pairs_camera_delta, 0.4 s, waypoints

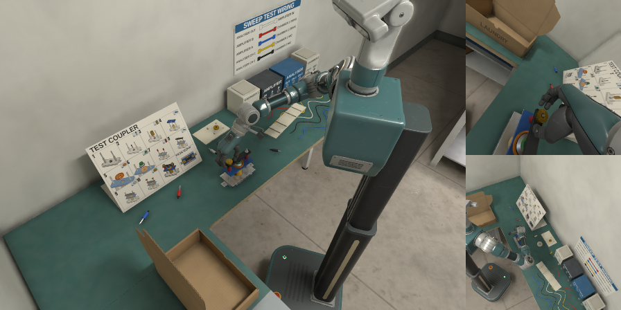R -15 28 1330, 0 69 73, -80 44 -41, 39, tips 15 19 124, 24 73 125, 6 74 125, -10 40 64, -22 39 59. Base. Camera 1113, 0 -69 -72

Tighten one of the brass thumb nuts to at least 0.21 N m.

position x=-1 y=-2 z=+1 rotation rx=-0.2 ry=-30.5 rz=-32.0 grip=+1 thumb thumb_x=+0 thumb_y=+0 thumb_z=+0 index index_x=+0 index_y=+0 index_z=+0 middle middle_x=+0 middle_y=+0 middle_z=+0 ring ring_x=+0 ring_y=+0 ring_z=+1 little little_x=+0 little_y=+0 little_z=+1 | base forward=+0 left=+0 turn_left=+0.0
